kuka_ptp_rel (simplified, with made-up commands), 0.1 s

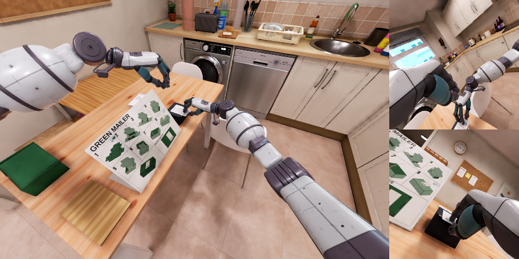R joints 70 13 -43 55 116 -44 -84, 895 100 823, 25 64 -73, 27 68 68, 11, tips 21 41 154, 30 71 155, 6 74 154. L joints 89 61 -58 106 108 -44 -31, 729 170 1109, 20 -39 -90, -42 80 -43, 0, tips 21 -52 153, 30 -67 155, 6 -63 154. Torso joints 466. Base. Head 4 48. Camera 202 5 1424, 67 5 -74, 7 -100 0

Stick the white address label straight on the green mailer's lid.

R: GRIP(0.0)
R: SET_thumb({thumb_x 0.4, thumb_y 1.4, thumb_z 0.0})
R: SET_middle({middle_x 0.0, middle_y -1.5, middle_z 0.0})
